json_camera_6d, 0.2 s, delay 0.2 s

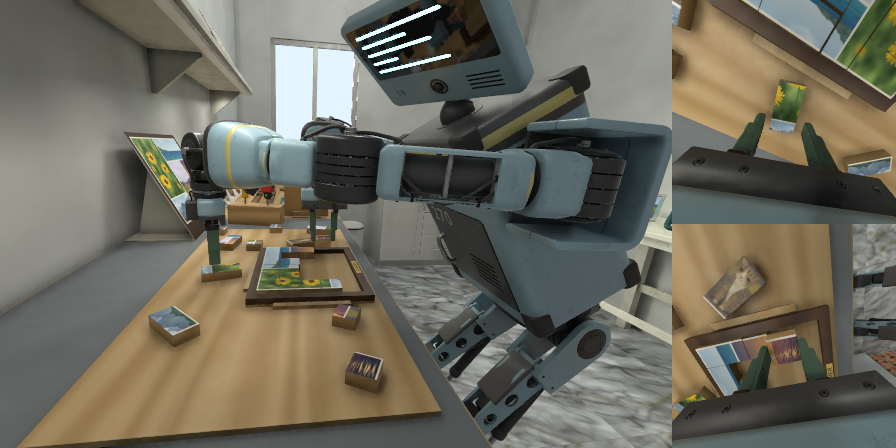R -33 30 776, -4 97 25, 99 0 14, 38. L -256 62 641, -4 97 25, 40 25 -88, 51. Base. Camera 291, 4 -97 -25
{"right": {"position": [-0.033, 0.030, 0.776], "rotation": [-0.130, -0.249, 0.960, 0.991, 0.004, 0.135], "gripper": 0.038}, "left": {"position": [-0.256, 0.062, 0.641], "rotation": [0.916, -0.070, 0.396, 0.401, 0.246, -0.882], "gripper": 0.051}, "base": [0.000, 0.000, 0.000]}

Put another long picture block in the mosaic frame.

{"right": {"position": [-0.032, 0.030, 0.774], "rotation": [-0.127, -0.249, 0.960, 0.991, 0.005, 0.133], "gripper": 0.030}, "left": {"position": [-0.251, 0.067, 0.644], "rotation": [0.916, -0.070, 0.396, 0.401, 0.247, -0.882], "gripper": 0.051}, "base": [0.000, 0.000, 0.000]}
